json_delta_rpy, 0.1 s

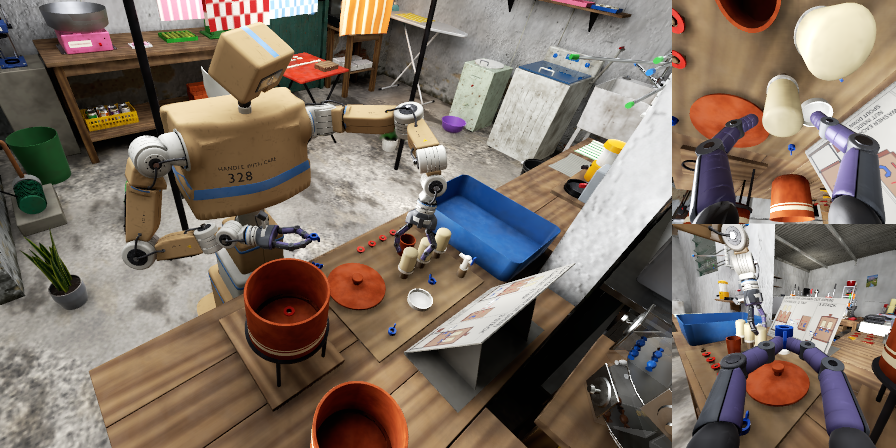R 355 24 192, 67 73 13, 74 -68 3, 0, tips 0 -7 145, 0 7 146. L 507 319 122, 15 -22 -97, 83 56 0, 61, tips 0 39 146, 0 -39 146. Base. Camera 990 -390 907, -59 48 -65, 57 82 9

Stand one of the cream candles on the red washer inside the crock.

{"left": {"grip": 0.42, "thumb": {"thumb_x": 0.0, "thumb_y": -2.5, "thumb_z": 0.0}, "index": {"index_x": 0.0, "index_y": 2.7, "index_z": 0.0}}}
